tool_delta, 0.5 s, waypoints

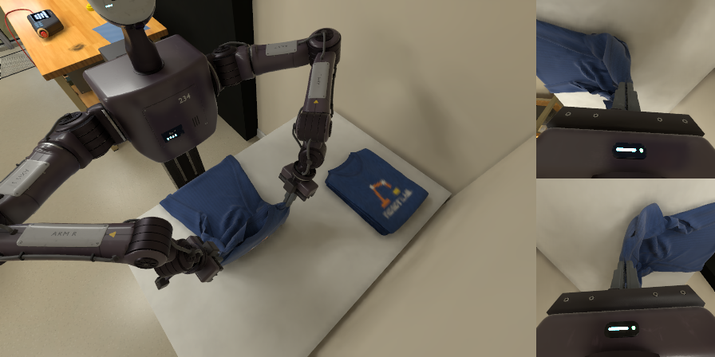R -144 726 192, 24 94 24, -66 -2 75, 3. L 65 726 374, -26 94 -21, 65 1 -76, 2. Base. Camera 942, 0 84 54, 100 0 0

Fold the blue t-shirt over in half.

R516453539498500501498 L515547540501500499498 B500500500
